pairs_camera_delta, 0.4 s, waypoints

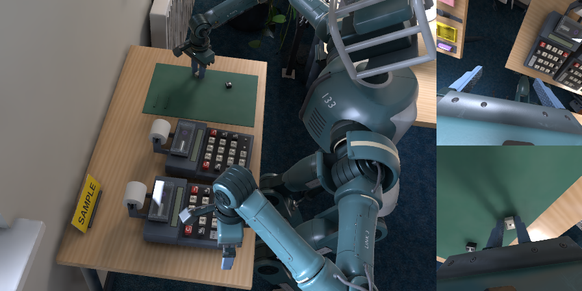R -72 -261 1652, -6 60 80, -70 -60 40, 25. L 15 199 982, -6 61 79, -4 -80 60, 110. Base. Camera 1963, 7 -61 -79

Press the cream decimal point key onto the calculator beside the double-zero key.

R: position x=+0 y=+1 z=+2 rotation rx=+0.0 ry=+0.1 rz=+0.1 grip=-16 | L: position x=+0 y=+0 z=+0 | base forward=+0 left=+0 turn_left=+0.0
